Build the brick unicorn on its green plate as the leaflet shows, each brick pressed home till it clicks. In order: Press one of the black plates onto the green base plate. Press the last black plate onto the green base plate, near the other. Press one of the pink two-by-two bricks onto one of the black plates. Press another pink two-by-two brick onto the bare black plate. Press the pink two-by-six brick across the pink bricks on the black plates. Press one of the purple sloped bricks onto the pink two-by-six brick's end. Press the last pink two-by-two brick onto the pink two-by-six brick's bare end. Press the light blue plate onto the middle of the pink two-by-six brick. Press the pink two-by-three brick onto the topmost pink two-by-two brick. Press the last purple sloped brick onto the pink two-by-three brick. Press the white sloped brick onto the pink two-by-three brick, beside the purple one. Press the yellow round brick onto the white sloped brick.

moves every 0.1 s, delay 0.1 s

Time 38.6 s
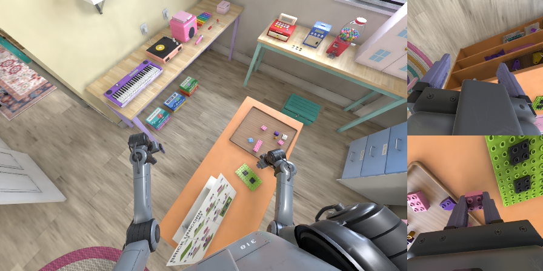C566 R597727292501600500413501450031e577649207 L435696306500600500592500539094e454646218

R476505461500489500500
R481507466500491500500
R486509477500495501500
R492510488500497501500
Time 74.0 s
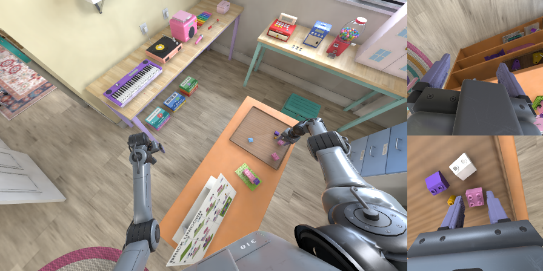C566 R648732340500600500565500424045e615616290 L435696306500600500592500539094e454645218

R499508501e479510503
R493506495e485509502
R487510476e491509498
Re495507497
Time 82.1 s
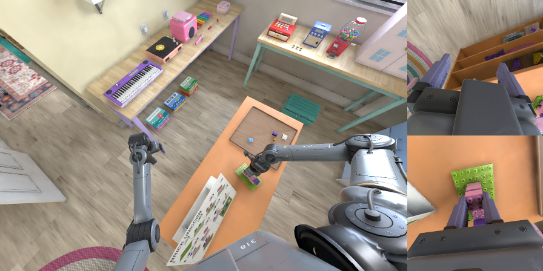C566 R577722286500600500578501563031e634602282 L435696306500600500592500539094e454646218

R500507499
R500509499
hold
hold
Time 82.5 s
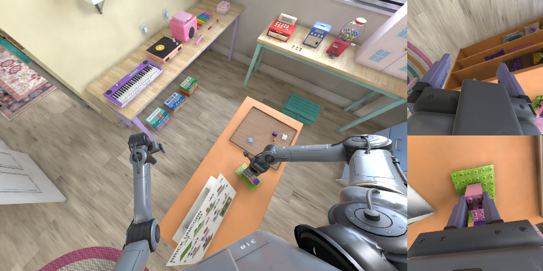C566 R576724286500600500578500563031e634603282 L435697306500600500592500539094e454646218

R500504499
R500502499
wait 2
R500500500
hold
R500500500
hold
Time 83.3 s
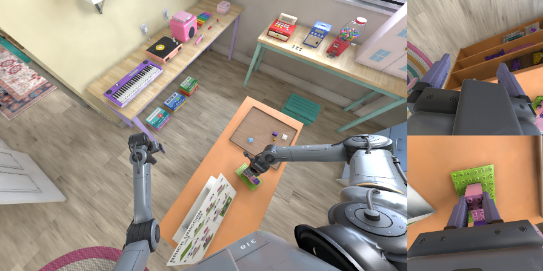C566 R576723286500600500578500563031e634603282 L435696306500600500592500539094e454646218

R500500500500500500514
hold
hold
hold
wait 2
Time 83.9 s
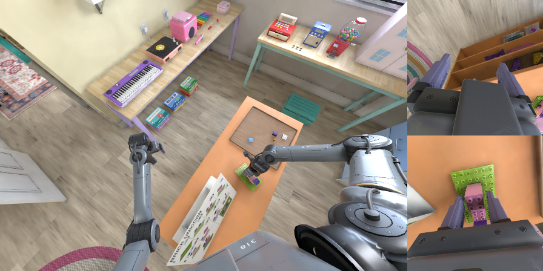C566 R576723286500600500578501563045e634603282 L435696306500600500592500539094e454646218

R500497500
R500489500
R501483504
R504483511500502500500
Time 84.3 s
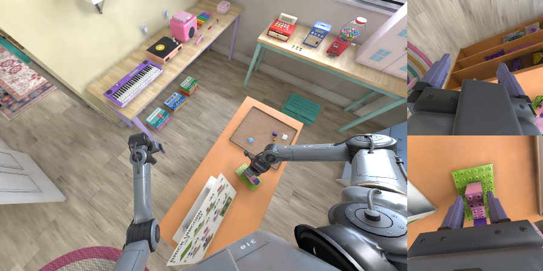C566 R577719287500600500578500563045e636601282 L435696306500600500592500539094e454646218

R507488522500506500500
R510495535500509500500
R512501544500511500500
R514505548500512499500
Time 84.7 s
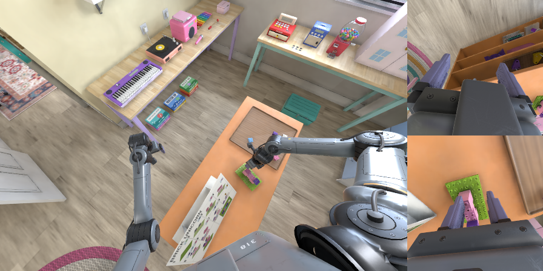C566 R581716301499600500585500552045e636598284 L435696306500600500592500539094e454646218

R514508549500513500500
R514510548500513500500
R515511548500512500500
R514511548500512500500
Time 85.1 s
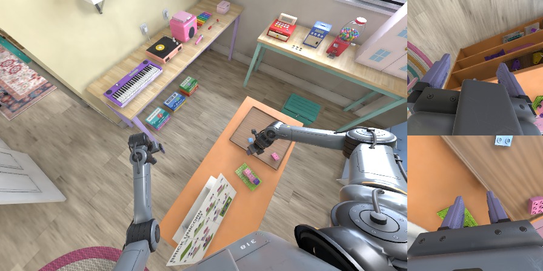C566 R587721323500600500594501535045e630601288 L435696306500600500592500539094e454646218

R513510547500512500500
R512510542500512499500
R510509535501511499500
R508508525501508500500
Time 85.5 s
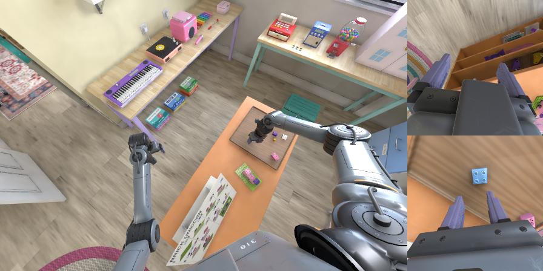C566 R592725341500600499598500517045e620607293 L435696306500600500592500539094e454646218

R506506515500504500500
R502503507
hold
hold
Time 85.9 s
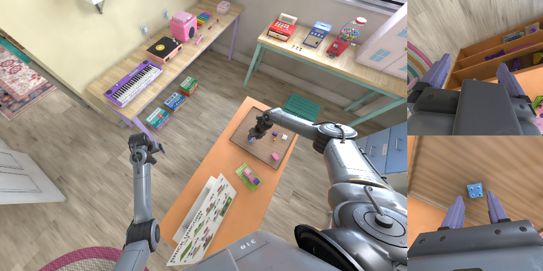C566 R593727345500600499599501514045e616608295 L435696306500600500592500539094e454646218

R501509499
R501517500
R500520499
R500518500
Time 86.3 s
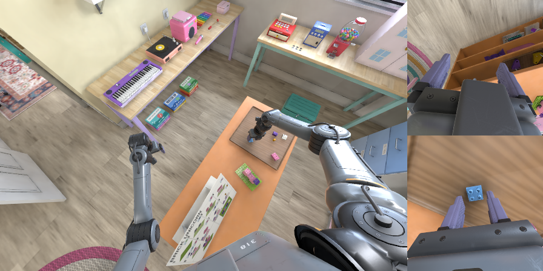C566 R594733345500600499599500514045e612612295 L435696306500600500592500539094e454646218

R500513500
R500508500
R501504500
hold
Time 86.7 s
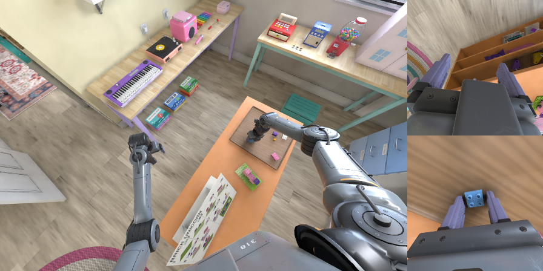C566 R594737345500600499599500514045e609615295 L435696306500600500592500539094e454646218

R500500500
hold
R500500500501501500460
R500500500501501500460
R500500500500500500460
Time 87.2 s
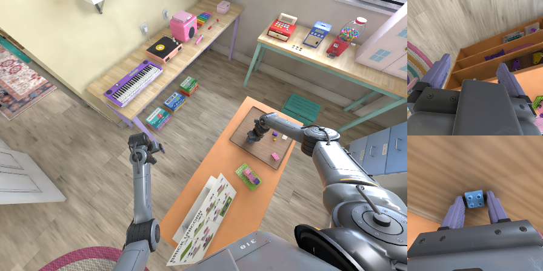C566 R594737345500600500599500513045e610614295 L435696306500600500592500539094e454646218

hold
R500500500500500500464
hold
R500499499
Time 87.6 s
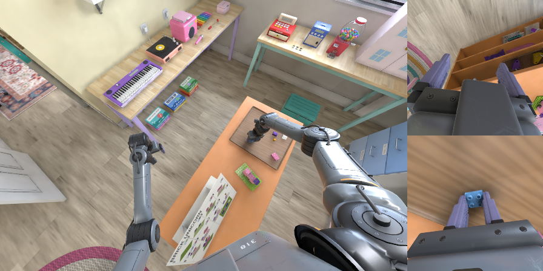C566 R594737345500600500599500513031e610614295 L435696306500600500592500539094e454646218

R499491497500499500500
R499483491500498499500
R498479478500495500500
R494479465499491500500
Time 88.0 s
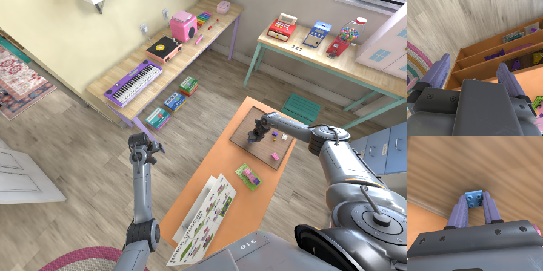C566 R593730340500600501599500517031e619609292 L435696306500600500592500539094e454646218

R492481456499489500500
R491484452500488501500
R491486450500488501500
R490487450499488500500
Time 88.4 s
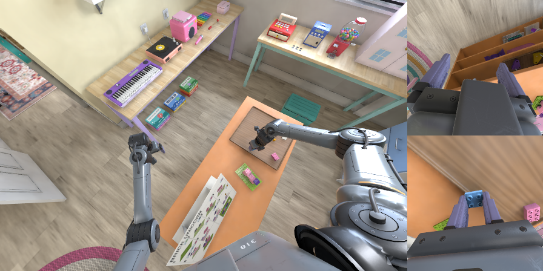C566 R590723320500600501594500534031e632601286 L435696306500600500592500539094e454646218

R490487451499488500500
R491488450500487500500
R491490450500487500500
R491491451499488501500
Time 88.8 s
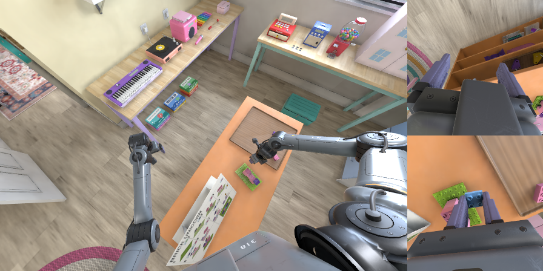C566 R586717298500600501585499552031e639597281 L435696306500600500592500539094e454646218

R492495455499490500500e506495495
R493500461500492500500
R494508474500495500500
R497515484
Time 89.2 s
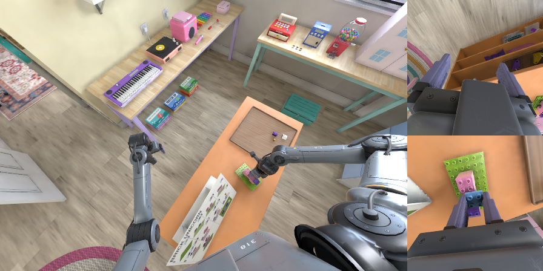C566 R583718281500600500578500562031e640597279 L435697306500600500592500539094e454646218

R499516494
R500514498
R500508500
hold
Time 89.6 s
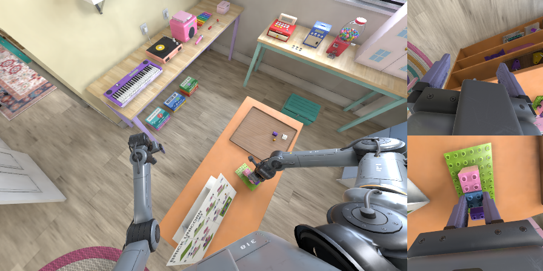C566 R582723279500600500578500562031e638601279 L435697306500600500592500539094e454646218

hold
R499500501
R498501502
R499502502
R500502501
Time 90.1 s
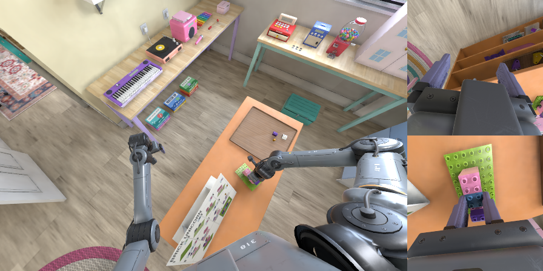C566 R582724280500600500578500562031e638601279 L435697306500600500592500539094e454646218

R500502500
R500503499
R500506499
R500510499
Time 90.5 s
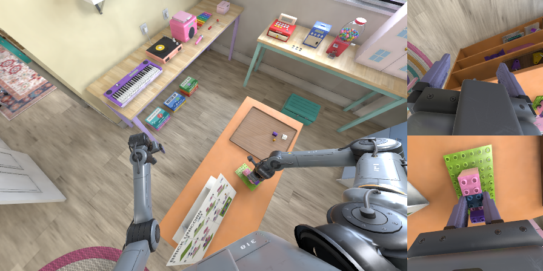C566 R582724280500600500578500562031e638601279 L435697306500600500592500539094e454645218

hold
hold
R500508499
R500506499
hold
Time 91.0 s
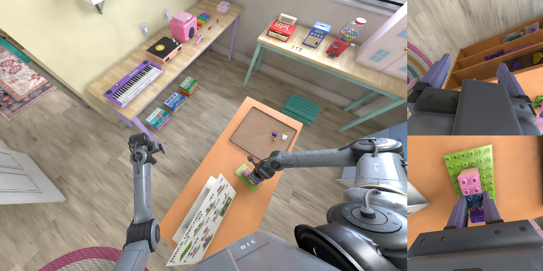C566 R582724280500600500578500562031e638601279 L435697306500600500592500539094e454646218

hold
R500502499
R500499499
R500498499500499500500
hold
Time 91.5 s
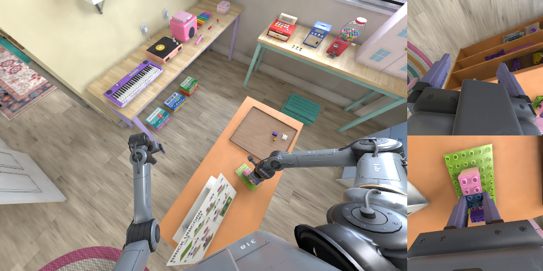C566 R582724279500600500578500563031e638601279 L435696306500600500592500539094e454646218

R499501500
R499504500
R500507500
R500509500
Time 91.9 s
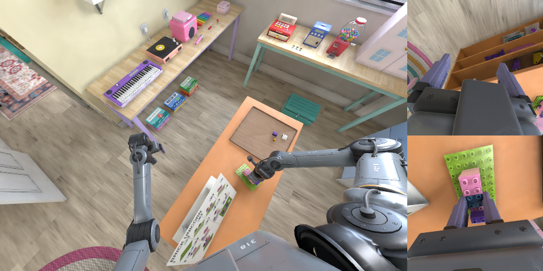C566 R582725280500600500578500563031e637602279 L435696306500600500592500539094e454645218

R500508500
hold
R501504500
R501502500
hold
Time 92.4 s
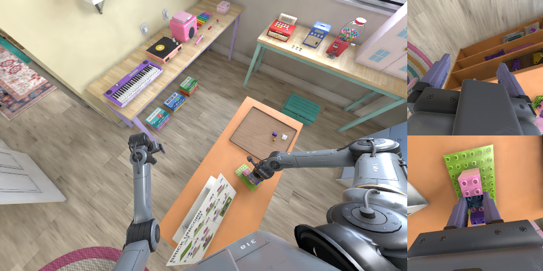C566 R582726280500600500578500563031e637602279 L435697306500600500592500539094e454646218

hold
R500500500
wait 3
R500500500500500500514
hold
hold
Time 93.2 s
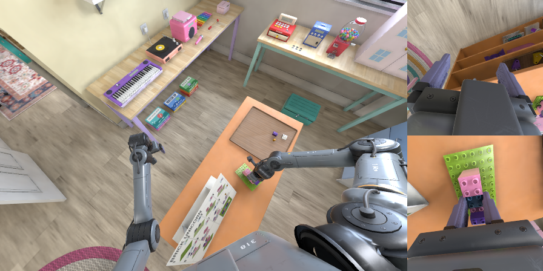C566 R582725280500600500578500563036e637602279 L435696306500600500592500539094e454646218

hold
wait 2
R500497500
R500489500
R503483502
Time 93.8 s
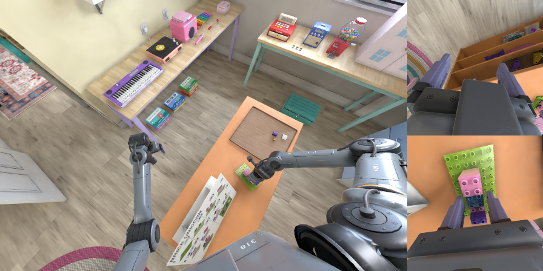C566 R582724279500600500578500563045e638601279 L435697306500600500592500539094e454646218

R507483504500501500500
R514487509500502500500
R526494517500503500500
R536500523500503500500
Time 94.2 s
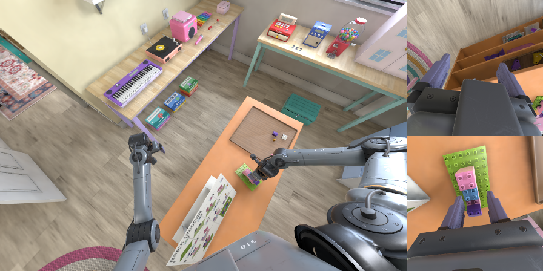C566 R586718282500600500579500561045e642594277 L435697306500600500592500539094e454646218

R542504527500504500500
R543507528500505500500
R543508528500505500500
R543509528500504500500
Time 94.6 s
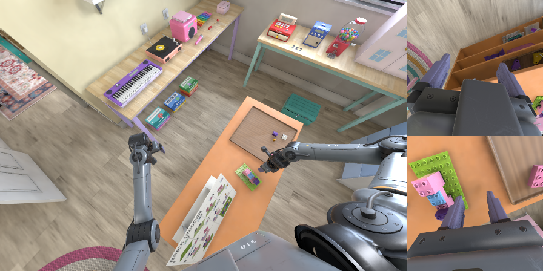C566 R605720294500600500583500556045e645589275 L435697306500600500592500539094e454646218

R544509528500504500500
R541509527500505500500
R537509524500505500500
R531508520500504500500
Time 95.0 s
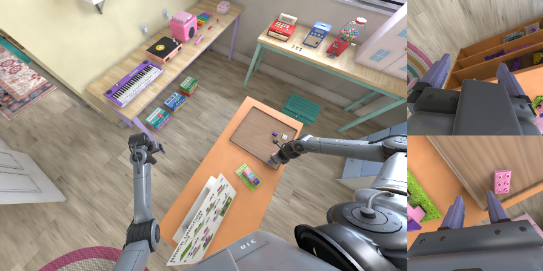C566 R623724307500600500587501550045e645590276 L435697306500600500592500539094e454646218

R523507515
R514506510501501499500
R506503504
hold
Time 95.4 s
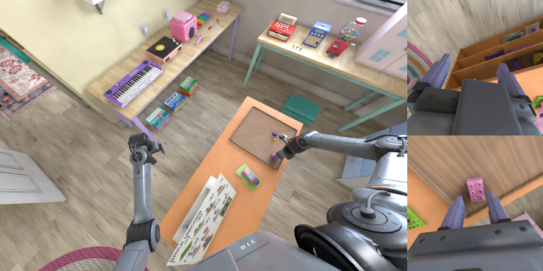C566 R632727313500600500588500547045e643592277 L435697306500600500592500539094e454646218

hold
hold
R500507500
R500514500
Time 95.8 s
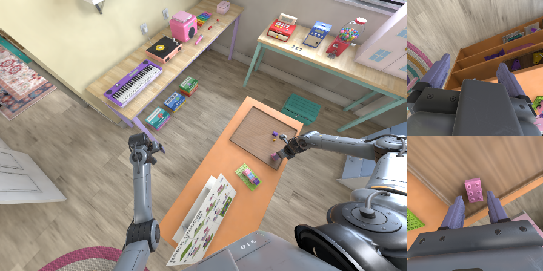C566 R633727312500600500588500547045e643593277 L435697306500600500592500539094e454646218

R499517499
R499515500
R499511501
R500507500500501500500
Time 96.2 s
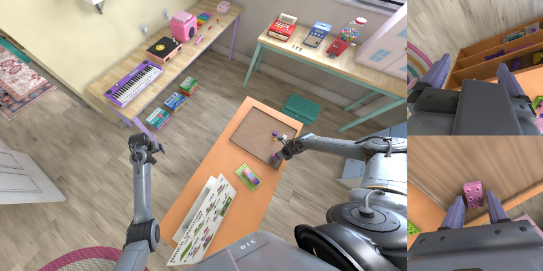C566 R632734312500600500588500547045e640598278 L435697306500600500592500539094e454646218

hold
R500501500500500500500
hold
hold
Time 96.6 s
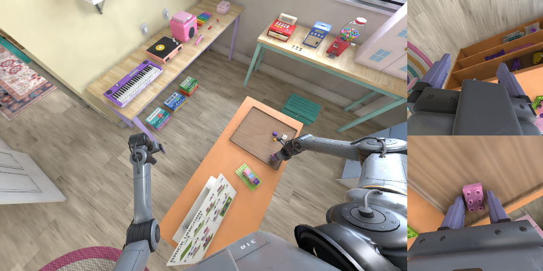C566 R632735312500600500589500547045e640599278 L435697306500600500592500539094e454646218

R501500500500500500460
R501500500500500500460
R500500500500500500460
hold
R500500500500500500462
hold
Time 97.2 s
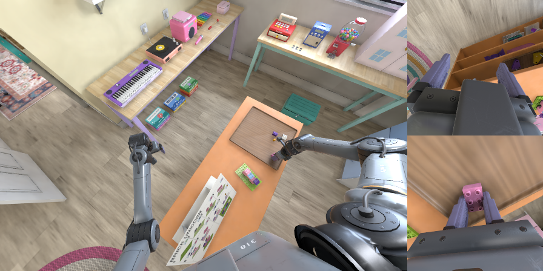C566 R632735312500600500589500547031e640599278 L435697306500600500592500539094e454646218

R500498500
R497492499
R493485497500499500500
R482480491500498500500
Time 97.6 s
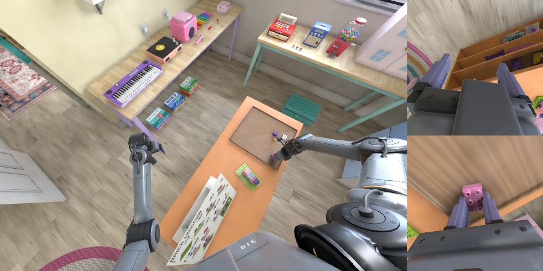C566 R632733312500600500588500547031e642596277 L435697306500600500592500539094e454646218

R470479486500497500500
R461481483500496500500
R457484481499496500500
R456486480499496500500
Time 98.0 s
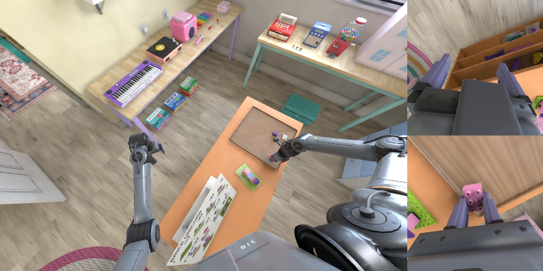C566 R618724306500600500586499551031e644590276 L435697306500600500592500539094e454646218

R455488480500496501500
R455489480500496501500e495503506
R456489479500496500500
R456489481500496500500
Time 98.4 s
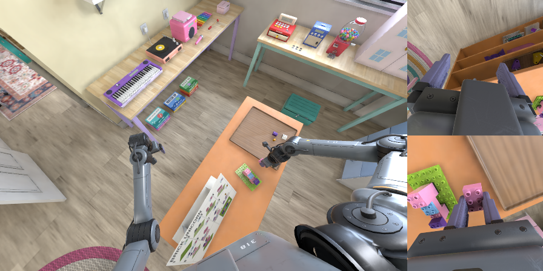C566 R598719297500600500583500556031e643591278 L435697306500600500592500539094e454645218

R458491480499496500500
R462495483499496500500
R469499487500496500500
R480503491
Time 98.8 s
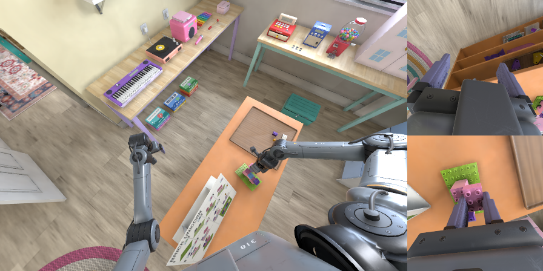C566 R580715289500600500579500561031e638598281 L435697306500600500592500539094e454646218

R490506495500499500500
R496505498
hold
hold
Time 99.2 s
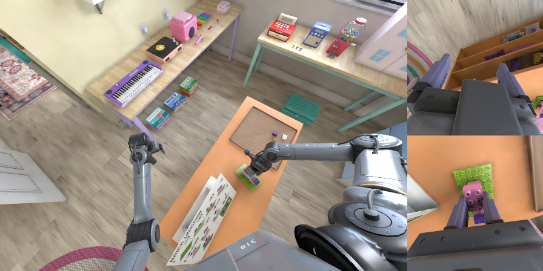C566 R576717286500600500578500563031e636601282 L435697306500600500592500539094e454646218

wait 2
R500501501
R500503501
R500504500
R501507499
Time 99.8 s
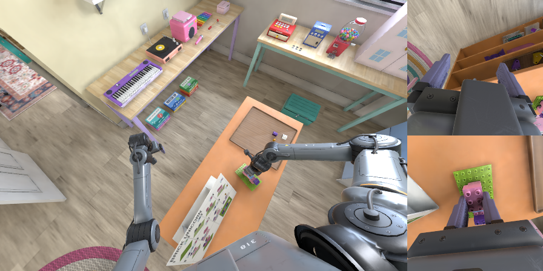C566 R576718287500600500578500563031e636601282 L435697306500600500592500539094e454646218

R501508500
R501508500
hold
R501504499
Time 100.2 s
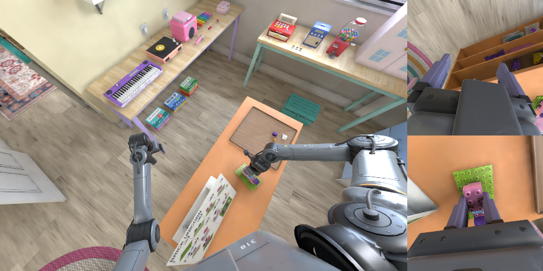C566 R576719287500600500578500563031e635602282 L435697306500600500592500539094e454646218

R501502499
hold
hold
R500500500
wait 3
